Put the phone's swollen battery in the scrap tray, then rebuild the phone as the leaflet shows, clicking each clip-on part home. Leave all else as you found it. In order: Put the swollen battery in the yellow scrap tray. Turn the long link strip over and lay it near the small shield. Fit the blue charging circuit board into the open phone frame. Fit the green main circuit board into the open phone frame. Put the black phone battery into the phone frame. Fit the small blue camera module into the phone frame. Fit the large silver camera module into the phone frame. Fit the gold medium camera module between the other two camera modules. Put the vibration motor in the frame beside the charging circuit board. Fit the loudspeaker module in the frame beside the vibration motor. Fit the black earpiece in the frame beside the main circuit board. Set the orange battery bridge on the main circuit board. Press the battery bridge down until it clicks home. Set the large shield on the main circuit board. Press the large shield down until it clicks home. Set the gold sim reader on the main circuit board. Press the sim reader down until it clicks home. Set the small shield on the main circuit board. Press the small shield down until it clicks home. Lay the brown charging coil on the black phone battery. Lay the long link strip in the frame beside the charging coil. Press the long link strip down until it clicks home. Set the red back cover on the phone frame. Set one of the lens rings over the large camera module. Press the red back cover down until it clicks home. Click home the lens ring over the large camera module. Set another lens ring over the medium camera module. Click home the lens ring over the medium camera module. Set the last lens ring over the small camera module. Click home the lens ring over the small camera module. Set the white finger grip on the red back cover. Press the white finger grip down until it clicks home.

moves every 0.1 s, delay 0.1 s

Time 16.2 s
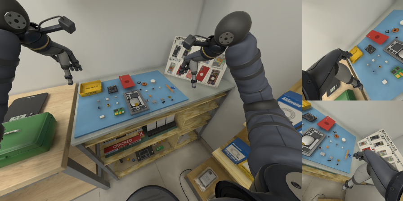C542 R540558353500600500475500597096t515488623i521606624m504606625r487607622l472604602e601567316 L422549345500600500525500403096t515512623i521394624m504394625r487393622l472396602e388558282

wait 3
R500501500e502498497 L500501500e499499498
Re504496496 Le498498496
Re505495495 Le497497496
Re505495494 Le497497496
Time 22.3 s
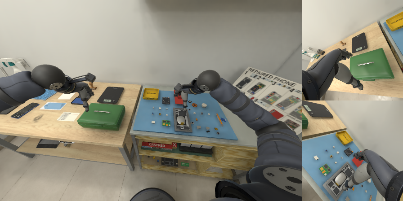C542 R540595353500600500475500597096t515488623i521606624m504606625r487607622l472604602e612582300 L421586345500600500525500403096t515512623i521394624m504394625r487393622l472396602e373544261

R503500500 L502500501 B504500505
B514500500
L501500502 B528500499
B542500499
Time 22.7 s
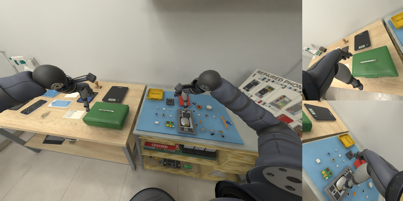C542 R540594354500600500475500597096t515488623i521606624m504606625r487607622l472604602e612582301 L422585345500600500525500403096t515512623i521394624m504394625r487393622l472396602e372544263

B552500499
B558500499
B559500499
B555500499
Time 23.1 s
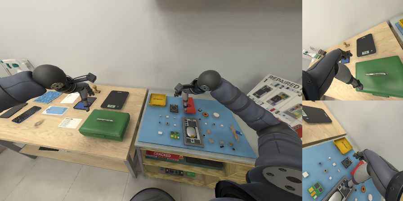C542 R541595353500600500475500597096t515488623i521606624m504606625r487607622l472604602e613582299 L422586345500600500525500403096t515512623i521394624m504394625r487393622l472396602e373544261

B546500500
B534500500
B520500500
B507500497
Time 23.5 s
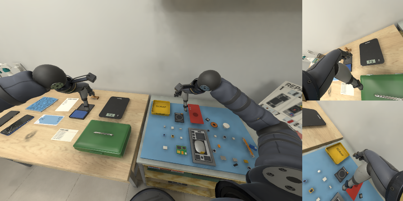C542 R541595353500600499475501597096t515488623i521606624m504606625r487607622l472604602e613582298 L422586344500600499525499403096t515512623i521394624m504394625r487393622l472396602e373544260

B500500487
R501498496 B498500472
R502500499 L502499500 B499500456
L502501503 B500500444
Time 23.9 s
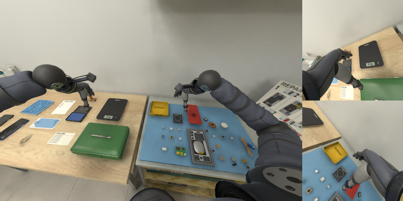C542 R541594354500600500475500597096t515488623i521606624m504606625r487607622l472604602e614582298 L422585345500600500525500403096t515512623i521394624m504394625r487393622l472396602e374544264

R502501502 L502501503 B500500435
L502500501 B500500431
R501499498 B500500429
B500500431
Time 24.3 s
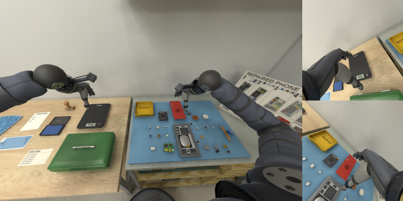C542 R541595353500600500475500597096t515488623i521606624m504606625r487607622l472604602e613582299 L422586345500600500525500403096t515512623i521394624m504394625r487393622l472396602e373544261

B500500437
B500500447
B500500459
L498500498 B500500474
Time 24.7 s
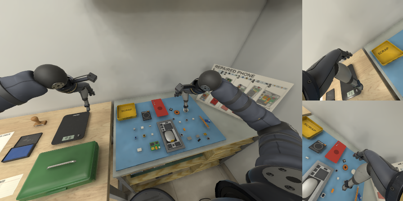C542 R541595353500600500475500597096t515488623i521606624m504606625r487607622l472604602e613582299 L422586345500600500525500403096t515512623i521394624m504394625r487393622l472396602e373544262

R498499499 B500500489
R497499500 L497500499
hold
L499500500
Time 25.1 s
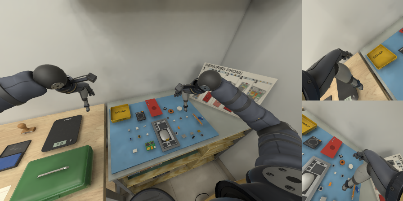C542 R540595353500600500475500597096t515488623i521606624m504606625r487607622l472604602e612582299 L422586345500600500525500403096t515512623i521394624m504394625r487393622l472396602e372544262

hold
hold
hold
hold
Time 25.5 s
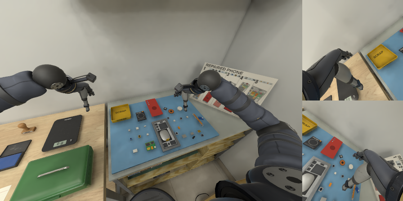C542 R540594353500600500475500597096t515488623i521606624m504606625r487607622l472604602e612582299 L422586345500600500525500403096t515512623i521394624m504394625r487393622l472396602e372544261

hold
Re507487499
Re511475499
Re514472497
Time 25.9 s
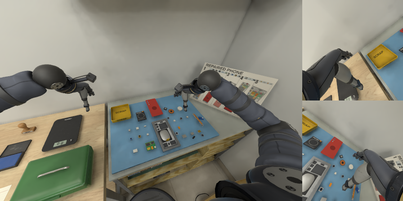C542 R540595353500600500475500597096t515488623i521606624m504606625r487607622l472604602e614580299 L422586345500600500525500403096t515512623i521394624m504394625r487393622l472396602e373544261

Re510473498
Re510475497
Re507477498
Re506479498
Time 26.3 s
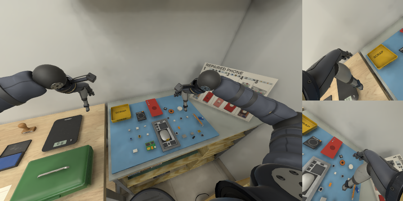C542 R540594353500600500475500597096t515488623i521606624m504606625r487607622l472604602e618569299 L422586345500600500525500403096t515512623i521394624m504394625r487393622l472396602e373544261

Re505480498
Re504481498
Re502483499
Re503485498
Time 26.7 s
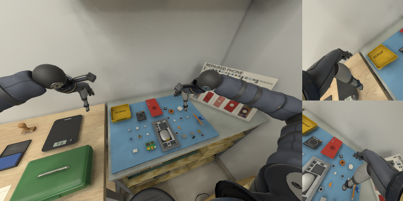C542 R540594353500600500475500597096t515488623i521606624m504606625r487607622l472604602e620560298 L422585345500600500525500403096t515512623i521394624m504394625r487393622l472396602e373544261

Re502484499
Re502484499
Re501485499 Le500500500
Re500484498
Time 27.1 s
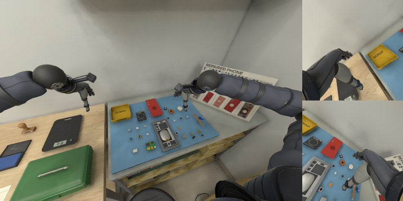C542 R540595353500600500475500597096t515488623i521606624m504606625r487607622l472604602e621553297 L422586345500600500525500403096t515512623i521394624m504394625r487393622l472396602e373544261

hold
hold
hold
hold
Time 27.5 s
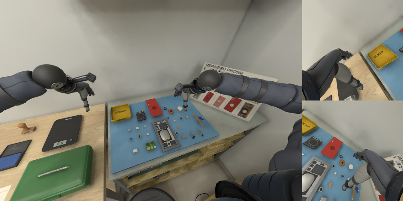C542 R540594353500600500475500597096t515488623i521606624m504606625r487607622l472604602e621549297 L422585345500600500525500403096t515512623i521394624m504394625r487393622l472396602e373544261

hold
Li499500500m500513500r500505501
Li497500500m500539491r500528499l501515506
Li495500500m501557468r501560478l505546502
Li495500500m502547454r502559452l507563478
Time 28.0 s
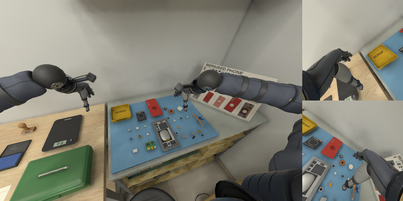C542 R540594353500600500475500597096t515488623i521606624m504606625r487607622l472604602e621549297 L422585345500600500525500403095t515512623i520394624m504410624r487402623l472399604e373544261

Lm502523459r504535447l506548454
Ll503520458
Lr500500488l500500479
Lr500500497l500498494
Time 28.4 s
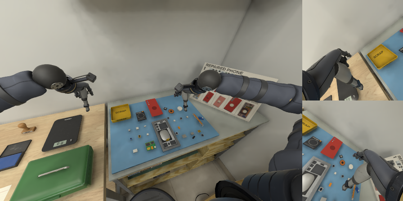C542 R540594353500600500475500597096t515488623i521606624m504606625r487607622l472604602e621549297 L422585345500600500525500403072t515512623i515395624m506456575r490460568l478462564e373544261

Ll500499497
Ll501500498
hold
Ll501500499
Ri499500500m500491500r500498500
Ri497500500m500470494r500475500l501490505
Ri495500500m501447474r501445484l504460505
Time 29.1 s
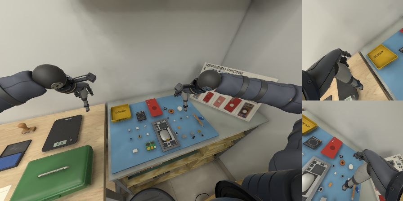C542 R540594353500600500475500597096t515488623i521606624m504605625r487606622l472604602e621549297 L422585345500600500525500403072t515512623i515395624m506456574r490460566l479461560e373544261

Ri495500500m502449453r502440459l507438484
Rm502469457r502461446l506447457
Rr502486465l503475456
Rl500497472
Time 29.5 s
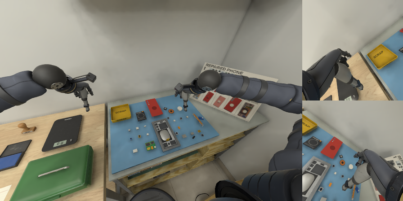C542 R540594353500600500475500597072t515488623i516605624m506545583r489541584l478542588e621549297 L422585345500600500525500403072t515512623i515395624m506456574r490460566l479460560e373544261

Rm500500498r500500498l500500493
Rm500500499r500501495l500501496
Rt500502500i500496501 Lt500498500i500504501
R504498500500495500500t500510501i500484501 L510498497500500499500t500490502i500516502
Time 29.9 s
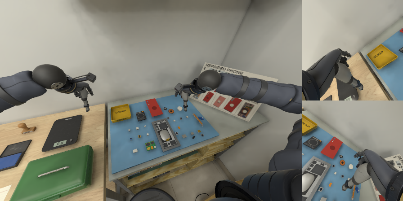C542 R540594353500600500475500597072t515488623i515605624m506544575r490540569l478538562e621549297 L422585345500600500525500403072t515512623i515395624m506456574r490460566l479460560e373544261

R509497501501487499500t500513501i500483497 L524497493501500497500t500487501i500517501
R516500502501478498500t500514499i500486494 L541500488502499495500t500485501i500513501
R522505501501471498500t500512493i501487483 L554506484502499493500t500489500i500511500e511501518
R524510502502468498500t500513485i501489486 L560512482502499492500t500489500i500512500e514502522
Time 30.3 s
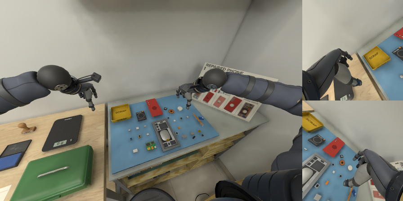C542 R544594354502600501458500591049t515501624i515587622m506543575r490540566l478539560e625550292 L432585342504600502526500403051t515499625i515412625m506456574r490460566l479460560e375544264

R524513502503467498500t500511484i501490490 L560516482501499492500t500488500i500510500
R523514502503467498500t501511489i501491498 L559519483501499492500t500489500i500512500
R522515502503467499500t501512495i500495500 L559520483502499492500t500490500i500512500
R521516502503467499500t501510499i500495500 L558521482502499492500t500491500i500506500e530514531
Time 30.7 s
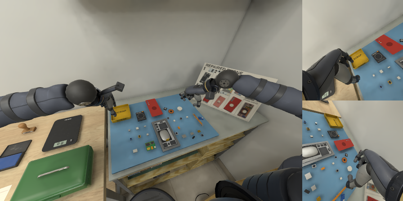C542 R553599355503600504425500566029t516515609i516574608m506543575r490540566l478539560e629552283 L454591336514599504527500404033t515487625i515423626m506456574r490460566l479460560e382547276

R521516502504467499500t500503500i500496500 L558522482502499492500t500491500i500506500e533516531
R521517502504466499500e500502502 L558523483502499492500t500499499i500505499e538521530
R521517502503466500500t500499500i500498500e495501511 L557524483503499492500t501486497i502519495m500500498r500499498l500500498e542524528
R520517502503466500500t501503499 L557526483503499491500t500496500i500501500m500501500r500499500l500501500e545527524
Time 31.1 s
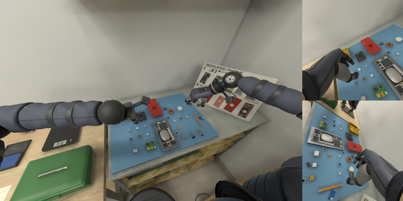C542 R563606356500599512401498516017t516524607i517567608m506543575r490540566l478539560e629553283 L483601327527596508529500404016t515476625i515434626m506456574r490460566l479460560e397554289

R520518502503467501500 L556528483502499491500t501486497i502511497m500500499r500500499l500500499e547529520
R520519501503467501500t500502499i500496499m500500499 L552527485502499492500t499502501i498491502m500500501r500500501l500500501e545528515
R520519502503467501500t500499500i500499499m500501500 L546526486502499493500i499493501
R519519502503467501500t500500501m500501500 L536523488502499495500r500500501
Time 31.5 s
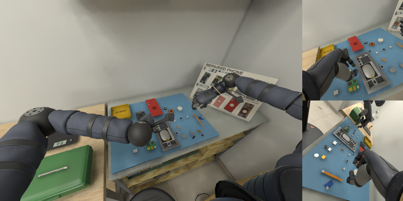C542 R571613357493599514404497473014t517526606i517567608m506543574r490540566l478539560e626554290 L505611321537592511530500405002t516467623i517444623m506456573r490460565l479461559e417566298

R518519502503467502500t500501500m500500501 L525520491502499496500
R517520503502467502500t500502500i500501500 L515514495501500497500
R517520503502467502500 L508509497500500498500
R515520503502468502500e480507523
